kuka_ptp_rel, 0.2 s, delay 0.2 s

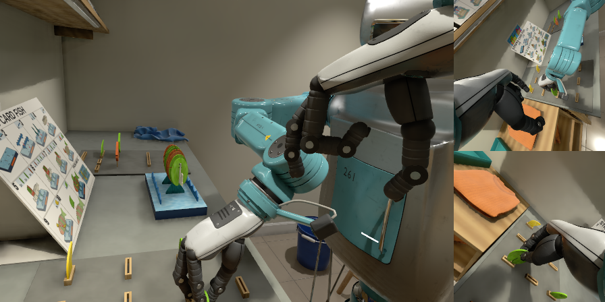R joints 96 -14 -91 73 44 -87 87, 534 152 97, 6 -1 -100, 100 2 6, 0, tips 15 40 125, 25 53 126, 6 55 125. L joints -28 110 69 115 113 -71 6, 451 266 316, 0 -1 -100, -77 64 0, 44, tips 15 -6 121, 15 -87 122, 6 -44 74. Torso joints 224. Base. Camera 627 462 399, -30 -91 -28, -95 29 9

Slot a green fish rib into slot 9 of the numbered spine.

R: PTP_REL {A1 6.19, A2 2.05, A3 0.51, A4 -0.60, A5 9.41, A6 -2.77, A7 -6.74}
R: GRIP(0.2)
L: PTP_REL {A1 0.06, A2 -0.02, A3 0.04, A4 -0.06, A5 0.06, A6 -0.08, A7 -0.05}
L: GRIP(44.4)
